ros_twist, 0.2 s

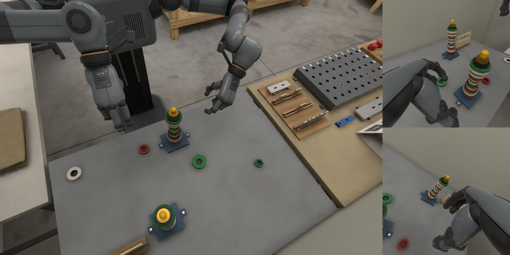R 537 -115 1110, 0 0 -100, 99 -15 0, 64, tips 17 7 123, 27 87 125, 6 87 124, -13 41 67. L 533 173 993, -29 -49 -82, -91 40 9, 39, tips 17 -8 116, 27 -84 117, 6 -43 75, -13 -40 66. Camera 873 -102 1555, -42 27 -87, 45 89 6

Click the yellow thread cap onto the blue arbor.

finished: true
